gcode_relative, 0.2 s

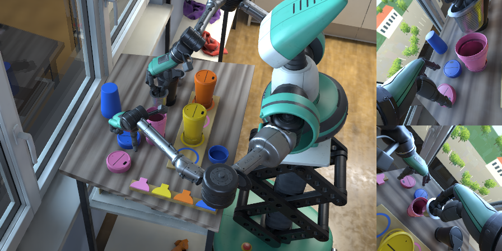R 491 83 224, -1 -1 -100, 96 27 -1, 4, tips 16 37 124, 24 55 126, 6 55 125, -10 43 56, -22 42 51. L 561 217 109, 0 -1 -100, -68 74 -1, 96, tips 15 10 124, 23 -100 126, 6 -105 126, -10 -40 66, -21 -39 59. Base. Camera 173 1259 1333, 12 -68 -72, -97 -23 5

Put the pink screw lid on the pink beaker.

T1 G91 G1 X0.9 Y18.7 Z-14.2 A0.0 B0.1 C2.5 S0.0
T2 G91 G1 X12.5 Y20.4 Z-24.1 A0.2 B0.0 C14.2 S96.0
